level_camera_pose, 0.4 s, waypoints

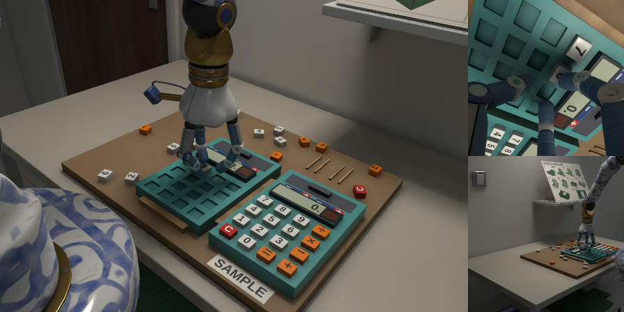R -28 380 555, 0 100 0, 65 0 76, 29, tips 0 -22 147, 20 12 147, -19 11 147. Base. Camera 1252, 3 55 84, 100 -5 0
R493595389500600500565500576029t500500500i500500500m500500500 B500500500

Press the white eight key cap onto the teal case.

R493598388500600500565501576029t500501500
